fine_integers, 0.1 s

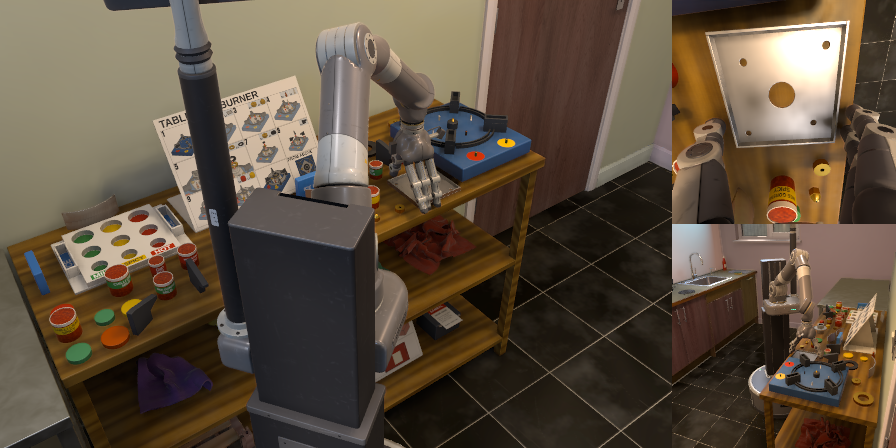R 664 29 23, 0 0 -100, -71 -71 0, 152, tips 0 -93 176, 30 90 178, 0 90 178, -30 123 158. Base. Camera -773 -326 1010, 74 30 -60, 35 -94 -4
66382,2864,2262,-29015,12032,-70,15230,0,-9260,17593,3034,9020,17820,0,9017,17821,-3034,12341,15822,0,0,0

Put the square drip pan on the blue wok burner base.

66385,2857,2277,-29017,12030,-78,14230,0,-8202,17595,3034,7962,17821,0,7960,17822,-3034,12497,15712,0,0,0
